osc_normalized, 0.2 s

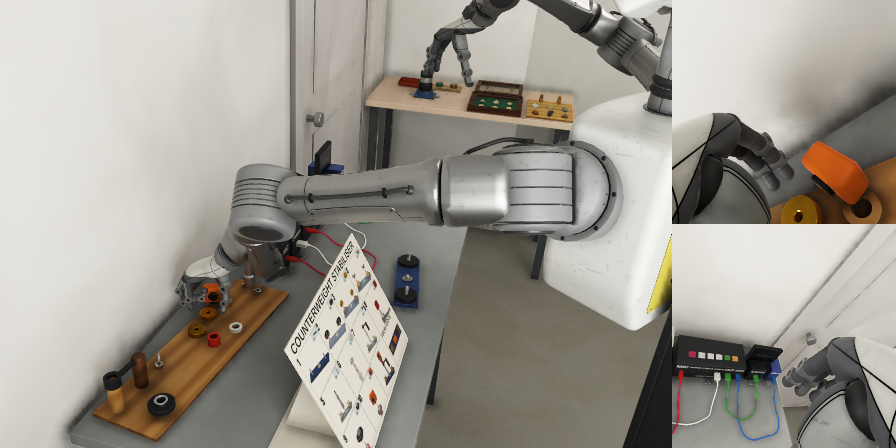R 650 -183 1324, 0 0 -100, 100 0 0, 104, tips 9 -10 133, 25 112 135, 7 113 135, -11 113 131. L 748 403 861, 0 0 -100, -74 -67 0, 57, tips 13 -14 134, 26 -88 136, 7 -87 136, -11 -44 71. Base. Camera -340 879 1703, 70 -53 -48, -59 -80 3

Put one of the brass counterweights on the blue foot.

[0.000, 0.000, 0.000, 0.000, 0.000, 0.000, -1.00, 0.000, 0.000, 0.000, 0.000, 0.000, 0.000, 0.000, 0.000, 0.000, 0.000, 0.000, 0.000, 0.004, -0.001, -0.066, 0.000, 0.000, 0.000, 0.05, 0.004, -0.018, 0.000, 0.000, 0.026, 0.000, 0.000, 0.032, 0.000, 0.000, 0.000, 0.000, 0.000, 0.000, 0.000]
